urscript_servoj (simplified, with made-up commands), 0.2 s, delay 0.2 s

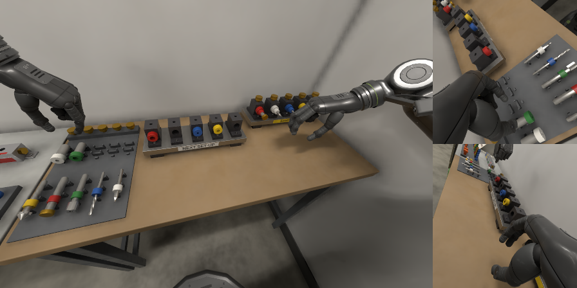R joints 94 84 -58 95 134 -81 -46, 457 -366 97, 0 28 -96, 44 86 25, 40, tips 15 19 125, 23 74 125, 6 75 125, -10 40 66, -21 39 60. L joints 121 44 -82 77 114 -98 -51, 555 245 120, 2 28 -96, 1 96 28, 20, tips 15 -22 125, 15 -71 126, 6 -44 74, -10 -40 66, -21 -39 59. Torso joints 119. Base. Head -15 31. Camera 217 -24 362, 66 -22 -72, -24 -97 7
right: servoj([1.6323, 1.4673, -1.0128, 1.6560, 2.3340, -1.4052, -0.8113])
right: rq_move(149)
right: set_thumb([0.015, 0.019, 0.125])
right: set_index([0.023, 0.074, 0.125])
right: set_middle([0.006, 0.075, 0.125])
right: set_ring([-0.010, 0.040, 0.066])
right: set_little([-0.021, 0.039, 0.060])
left: servoj([2.1202, 0.7707, -1.4251, 1.3512, 1.9886, -1.7163, -0.8969])
left: rq_move(202)
left: set_thumb([0.015, -0.022, 0.125])
left: set_index([0.015, -0.071, 0.126])
left: set_middle([0.006, -0.044, 0.074])
left: set_ring([-0.010, -0.040, 0.066])
left: set_little([-0.021, -0.039, 0.059])
set_torso([0.119])
set_base([0.000, 0.000, 0.0000])
set_head([-0.2565, 0.5394])

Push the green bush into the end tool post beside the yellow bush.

right: rq_move(148)
right: set_index([0.024, 0.074, 0.125])
right: set_ring([-0.009, 0.040, 0.066])
right: set_little([-0.021, 0.039, 0.059])
left: servoj([2.0412, 0.8436, -1.4630, 1.4156, 1.9388, -1.6467, -0.9420])
left: set_thumb([0.015, -0.023, 0.125])
left: set_little([-0.021, -0.039, 0.060])
set_base([0.000, 0.000, -0.0001])
